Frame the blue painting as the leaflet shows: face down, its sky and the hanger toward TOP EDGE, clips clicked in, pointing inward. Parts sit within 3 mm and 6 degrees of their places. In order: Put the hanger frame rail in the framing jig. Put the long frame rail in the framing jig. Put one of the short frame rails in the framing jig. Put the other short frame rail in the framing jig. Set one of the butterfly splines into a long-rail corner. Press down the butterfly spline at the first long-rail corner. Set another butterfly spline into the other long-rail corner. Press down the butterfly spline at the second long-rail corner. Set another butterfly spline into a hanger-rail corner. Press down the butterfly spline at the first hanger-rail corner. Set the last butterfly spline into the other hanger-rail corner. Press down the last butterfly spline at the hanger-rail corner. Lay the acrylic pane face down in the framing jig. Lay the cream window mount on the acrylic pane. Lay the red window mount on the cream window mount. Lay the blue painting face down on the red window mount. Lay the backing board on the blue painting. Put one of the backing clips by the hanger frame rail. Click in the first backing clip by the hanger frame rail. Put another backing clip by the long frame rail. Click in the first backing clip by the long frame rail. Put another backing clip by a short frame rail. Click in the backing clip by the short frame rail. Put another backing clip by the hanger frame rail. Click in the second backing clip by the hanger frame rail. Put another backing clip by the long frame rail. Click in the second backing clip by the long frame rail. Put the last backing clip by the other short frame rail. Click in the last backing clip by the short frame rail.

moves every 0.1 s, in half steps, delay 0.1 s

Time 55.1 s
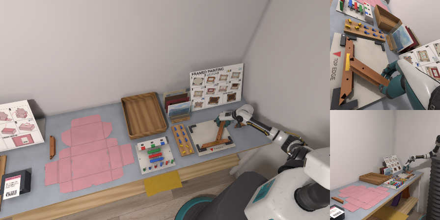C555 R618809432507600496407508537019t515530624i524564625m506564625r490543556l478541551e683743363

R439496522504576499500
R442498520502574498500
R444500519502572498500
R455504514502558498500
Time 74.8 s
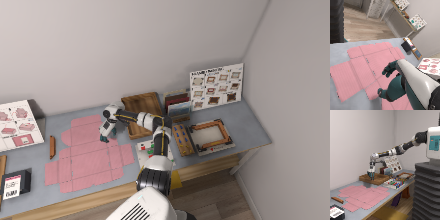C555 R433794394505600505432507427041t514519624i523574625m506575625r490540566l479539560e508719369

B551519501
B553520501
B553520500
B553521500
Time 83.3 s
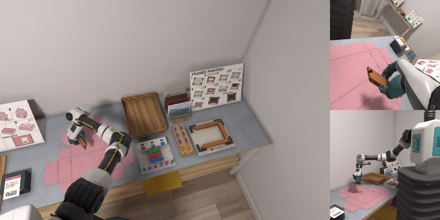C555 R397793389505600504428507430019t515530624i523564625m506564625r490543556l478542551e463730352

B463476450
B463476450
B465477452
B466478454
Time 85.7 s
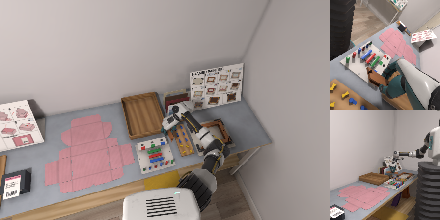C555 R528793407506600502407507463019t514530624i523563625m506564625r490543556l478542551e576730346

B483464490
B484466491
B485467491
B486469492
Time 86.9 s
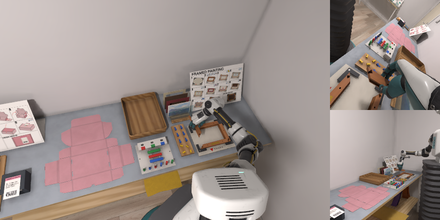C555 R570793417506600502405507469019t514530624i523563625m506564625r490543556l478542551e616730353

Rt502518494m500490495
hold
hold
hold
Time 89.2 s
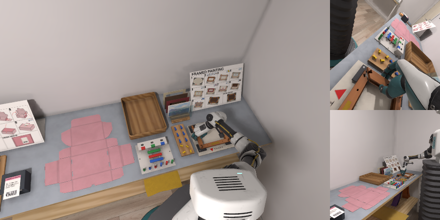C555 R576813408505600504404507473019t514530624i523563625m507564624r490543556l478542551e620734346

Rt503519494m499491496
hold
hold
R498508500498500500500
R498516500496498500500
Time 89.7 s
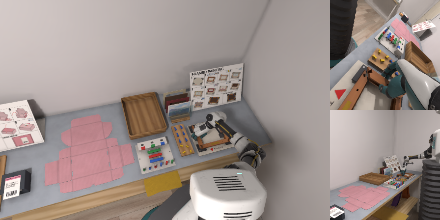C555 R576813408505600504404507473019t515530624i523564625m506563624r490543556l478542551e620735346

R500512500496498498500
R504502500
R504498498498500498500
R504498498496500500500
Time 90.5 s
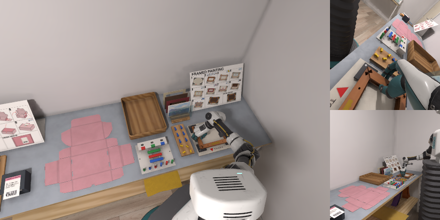C555 R577817409506600500404506471019t515530624i523564625m506563624r490543556l478542551e614738347

R496500502504502500500
R498502498506502500500t501518494
R500502498
R500500496502500500500
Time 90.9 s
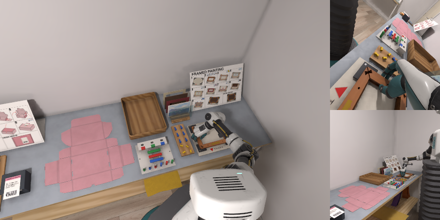C555 R577818409506600502404507472019t515530624i523563625m506564624r490543556l478542551e614739346

R496498496
R496498496
hold
hold
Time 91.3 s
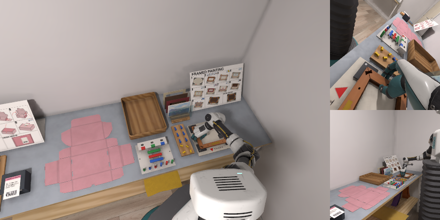C555 R577818409506600502404507472019t514529624i523563625m506564624r490543556l478542551e615739346

Rt501510497i500496499m500496498
Rt501500500i500501500m500500501
Rt500498500i500502500m500502500
Rt500496500i500504500m500504500
Rt500491500i500510500m500510500r500499502l500499501
Rt501491500i500508501r500498506l501497503
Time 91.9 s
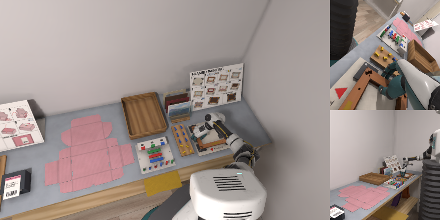C555 R577819409506600502404507472026t514526624i523566625m506566624r490543556l478542551e615739346

Rt501494500r500499504l500498504
Rt500498500i501502500r501497504l501498506
Rr500499505
Rt500501500l501500504
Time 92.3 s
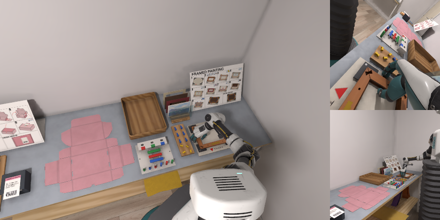C555 R577819409506600502404507472041t515518624i523573625m506574625r490540561l478539556e615739346

hold
R498494498r500500502l500500502
R498486498
R498476498r500500501
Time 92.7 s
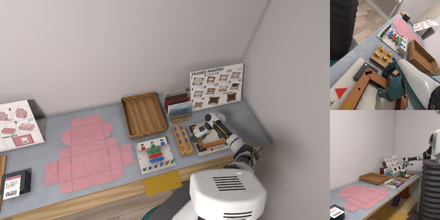C555 R577818409506600502404507472040t515519624i524574625m506574625r490540565l478539559e615739346

R500460500
R500438498
R498434498
R498448498
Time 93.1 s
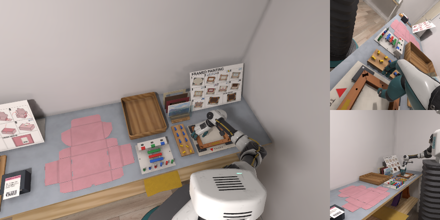C555 R577808409506600503404507472040t515519624i524574625m506574625r490540566l478539560e621733347

R498470498
R498486498
hold
hold
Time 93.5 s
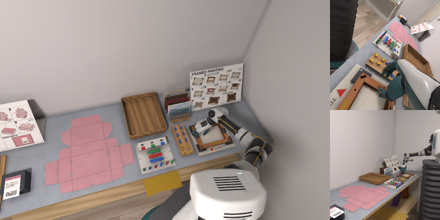C555 R577803409506600502404507472040t515519624i524574625m506574625r490540566l478539560e625727348

hold
Rt500496501i499505502m500496498
Rt500487502i497515502m499481487
Rt500477500i496525500m499473471
Rt500475498i494525497m500475456
Rt500480497i494517497m501487467
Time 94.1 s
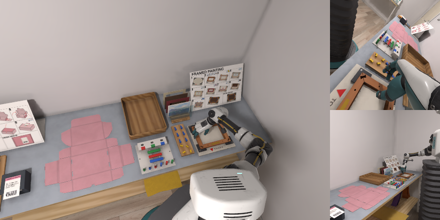C555 R577803409506600502404507472050t515508626i521588627m505556612r490540566l478539560e625727348

Rm501498482
Rm501499493
Rm500500495
hold
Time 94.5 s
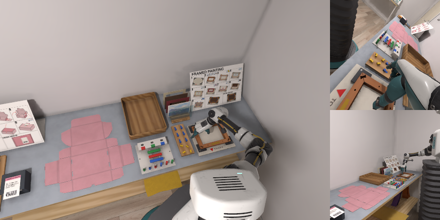C555 R577803409506600502404507472072t515488623i516605624m506544578r490540566l478539560e625727348

R494498494t500511501i499495501
R474506464500506504500t500517502i499489502
R454516433497514508500i499484501
R445520418497518508500t500512500i500487500
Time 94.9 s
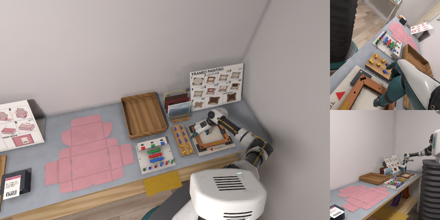C555 R574804406505600502404505474060t515497624i515600625m506544574r490540566l478539560e627726347

R445520420497516508500t500511500i500490500
R456518439499512508500t500511500i500489500
R471518460500508506500t500512500i500488500
R485514481t500510500i500489500
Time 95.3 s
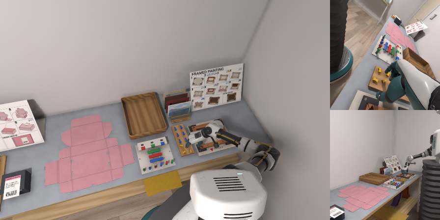C555 R565808391500600500401500484041t515510625i515586625m506544574r490540566l478539560e632726340

R492510493500502500500t500508500i500488500
Rt500508500i500488500
R498500500t500510500i500488500
Rt500509500i500494500
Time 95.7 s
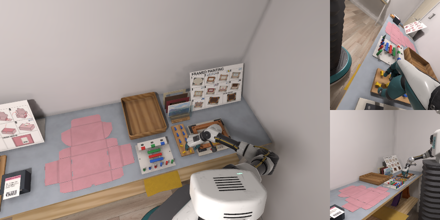C555 R562812387499600500401499487020t515522625i515570626m506544574r490540566l478539560e631730337

R498498498t500505500i500496500
Rt501502499i501496499
Rt500501500i500499500
R498500500t500501500
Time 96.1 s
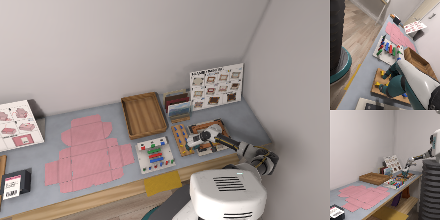C555 R562812387499600500401499487007t515530624i516561625m506544574r490540566l478539560e631730337

R500512502
R502526504498498502500
R500528502
R498520500500500500500
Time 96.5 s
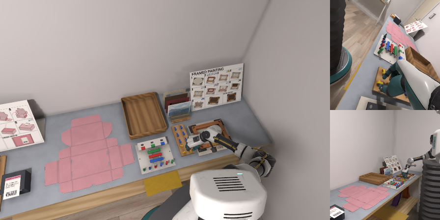C555 R562816388498600499401498487007t515531625i515562626m506544574r490540566l478539560e629734335

R498510498
hold
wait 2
R498498500t500506500i501494500
R498498500500500498500
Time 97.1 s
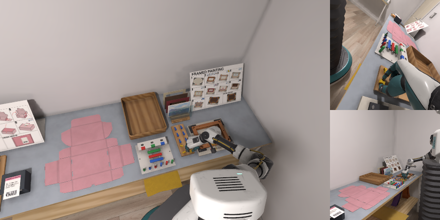C555 R562818388498600500401498487007t515531625i515562626m506544574r490540566l478539560e627737334

Rt500506500i501493500
Rt500506500i501494500
Rt500505500i501494500
Rt500504498i500495498
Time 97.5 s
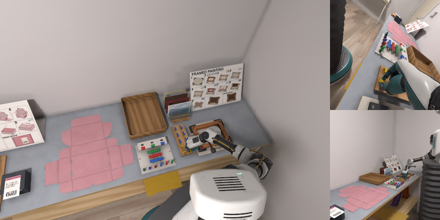C555 R562818388499600500401499487000t515537625i516556626m506544574r490540566l478539560e627737334

Rt501509496i501490496m500500498r500501498l501500498
Rt502515494i502487494m500500497r500500497
R498490500t502518493l501501497
R498480504500502500500m500500497r500500497
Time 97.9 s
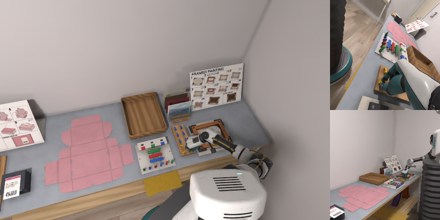C555 R562818388499600500401499487000t515536625i516552626m506544573r490540564l479539558e627737334

R502464524498512498500t502515494m500500497r500500497l501501497
R507454549496524498500t502513495i502486494m500500497
R513466575496536496500t503512496m500500497r500500497l500500498
R516486593494544496500m500500497l500500498
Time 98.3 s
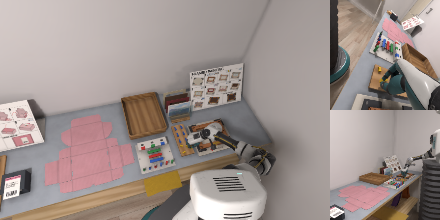C555 R563812393499600498400499496000t514539623i516555626m506544569r490540561l479540555e629731338

R516494599494546496500
R516496597494546494500m500500497r500501497l500501498
R518496599494548494500
R516496593496546494500
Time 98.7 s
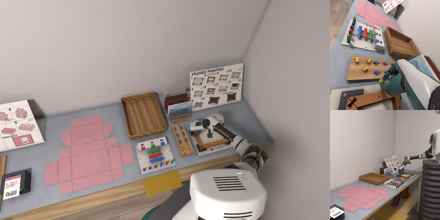C555 R567810412501600494403503525000t515538624i516554625m506544566r490540559l479540553e621736344

R511502571498534496500m500501498r500501499l500501499
R507510547498522496500
R503512522500512496500
R500510504r500502499l500500499
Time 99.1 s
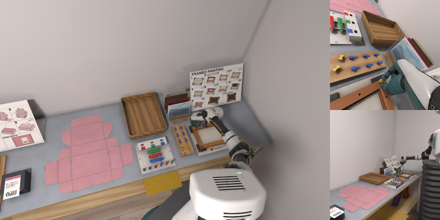C555 R570811430502599489416508553000t515538624i516554625m506545564r490541557l478542552e609740350

hold
R500500496
R500498498
hold
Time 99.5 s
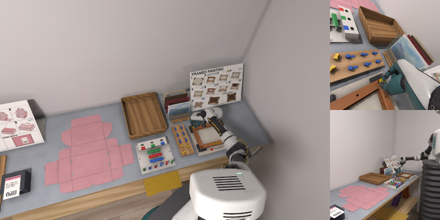C555 R571813431503599490417508555000t515538624i516554625m506545563r490543556l478542551e607741350

hold
hold
R498502496498500500500
R498508496496498500500
R498506496
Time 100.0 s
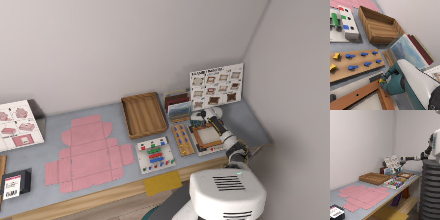C555 R571814431503599489417509555000t515538624i516554625m506545563r490543556l478542551e606741350

R500504498
R502502500
R502500502502500498500
R500500498508500495500
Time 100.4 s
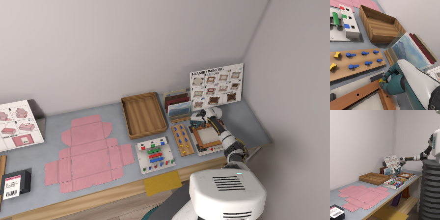C555 R571815431503599488416509554000t515538624i516554625m506545563r490543556l478542551e604742351

R496500496515498491500
R496500494512498495500
R494500496508498503500
R498502494509500517500
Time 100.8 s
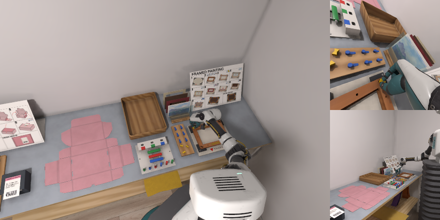C555 R571815432507600496416508554000t515538624i516554625m506545563r490543556l478542551e607743348

R505502492512500525500
R508500493509500517500
R506502494504500506500
hold
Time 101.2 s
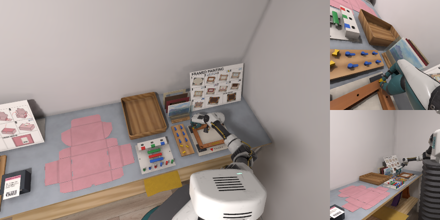C555 R571815431495600502416495553000t515539624i516554625m506545563r490543556l478542551e613740346

hold
R498502498
hold
hold
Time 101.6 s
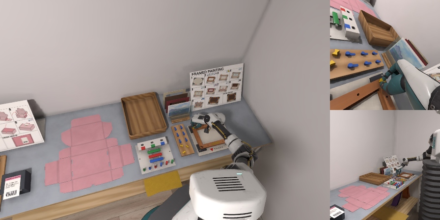C555 R571815431494600503416493553000t515539624i516555625m506545563r490543556l478542551e613740346

R500498496
R500496496
hold
R498498496
R498500498
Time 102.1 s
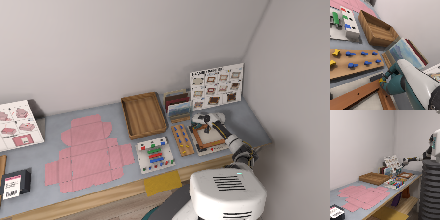C555 R571815431494600503416493553000t515539624i516555625m506545563r490543556l478542551e614740346

hold
hold
R496500498
R496500496
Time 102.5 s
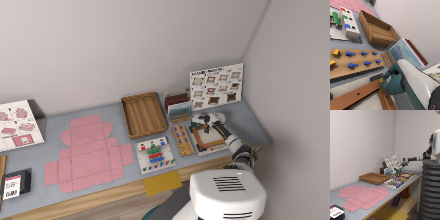C555 R571815431494600503416493553000t515539624i516555625m506545563r490543556l478542551e613740346

R498500494
R500500496
hold
hold
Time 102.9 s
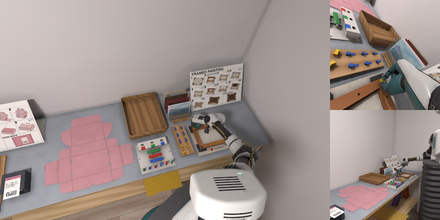C555 R571815431494600503416493553000t515539624i516555625m506545563r490543556l478542551e614740346

hold
R498500498
hold
hold
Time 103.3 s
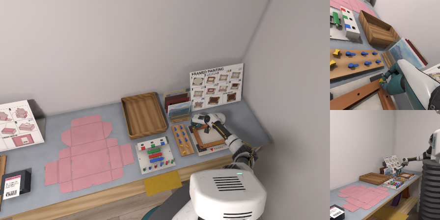C555 R571815431494600503416493553000t515539624i516555625m506545563r490543556l478542551e614740346

Rt502510497i502489496
Rt501503499i501496499
R498498498t500499500i500501500
Rt500497500i499503500
R500496498t500494500i499505499
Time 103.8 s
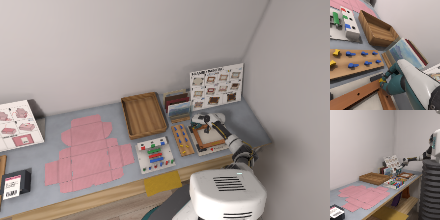C555 R571815431494600503416493553000t515538624i516556626m506545563r490543556l478542551e614740346

R500494496t500492500i499506499m500499505r500498504l501499504
R498486498t500492501m500500504l500499503
R498480498498500498500t500497501m500500505r500498507l501498506
R507480492491500485500i500501501m500500502l500499503
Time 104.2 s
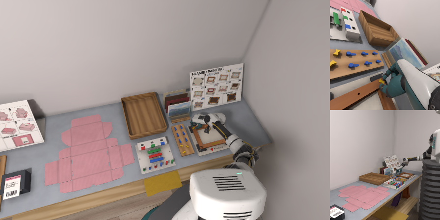C555 R571814431494600503416493553007t515531624i515562625m506545567r490542559l478541553e614740346

R515486489486500475500m500498505
R510500493489500481500r500500502l500500502
R502512496497500492500i500499500m500499504r500500502
R498514498m500500502
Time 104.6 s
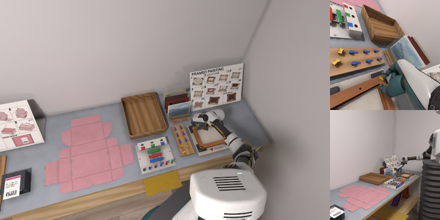C555 R574813429506600495416508553008t515531625i515563626m506543571r490541563l478540557e613740346

R498510498m500501502r500500502l500500502
R500506498
Rl501500501
R502506496
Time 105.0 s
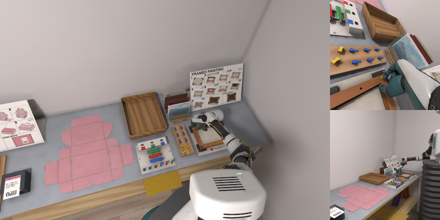C555 R574815429507600496416508553007t515531625i516561625m506544574r490541566l478539559e611741347

hold
Ri499502500
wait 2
R500498496
R500488496i499503501
R500476498i499502501
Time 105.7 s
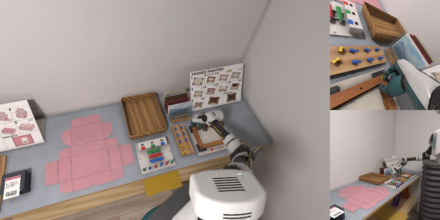C555 R574815429507600496416508553007t515531625i515562625m506544574r490541566l479540559e611741346

R497468492500502500500i500500501
R480474463502510502500i500499500
R464484430504518502500
R454490409504524504500
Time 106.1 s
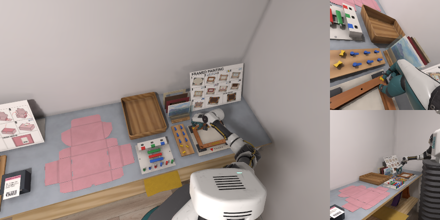C555 R572810426506600496418508556008t515531625i515563626m506544574r490541566l479540559e618738344

R450494405504526504500
R450498405504526504500
R450500409504524506500
R450500409504524506500
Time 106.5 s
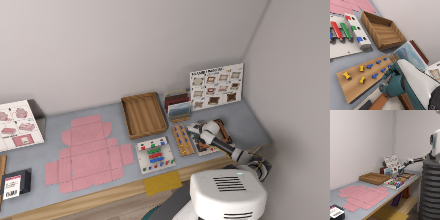C555 R562809406503600498429504570008t515531625i515563626m506544574r490541566l479540559e626740330

R454500413504524504500
R464502432504520502500
R475506456502514500500
R485510479
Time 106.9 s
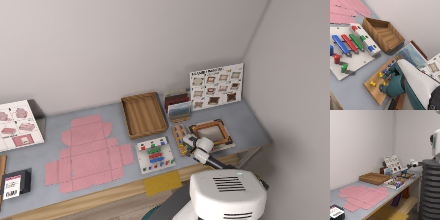C555 R553809388499600501442499582008t515531625i515563626m506544574r490541566l479540559e622751310

R494512494500502500500
hold
R498502500
hold
